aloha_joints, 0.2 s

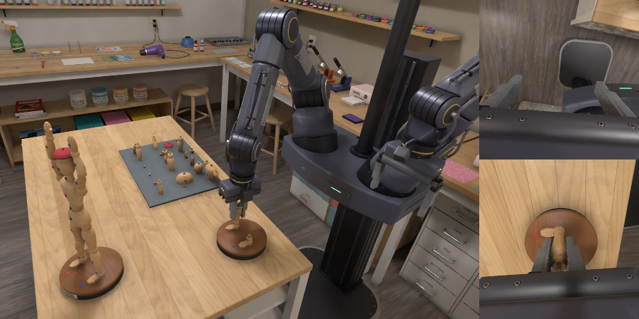R joints -28 56 -15 100 -14 31 -53, 456 -60 78, 1 0 -100, -99 10 -1, 20. L joints 0 -14 0 137 -23 59 13, 240 255 266, 0 0 -100, 0 -100 0, 110. Torso joints 591. Base. Camera 923 498 707, -54 -66 -52, -80 60 7
[0.009, -0.246, 0.008, 2.398, -0.409, 1.028, 0.219, 1.00, -0.483, 0.971, -0.255, 1.751, -0.238, 0.545, -0.934, 0.18, 0.591, 0.000, 0.000, 0.000]

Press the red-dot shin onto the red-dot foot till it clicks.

[0.009, -0.245, 0.007, 2.400, -0.410, 1.025, 0.220, 1.00, -0.485, 0.966, -0.255, 1.752, -0.238, 0.550, -0.934, 0.33, 0.592, 0.000, 0.000, 0.000]
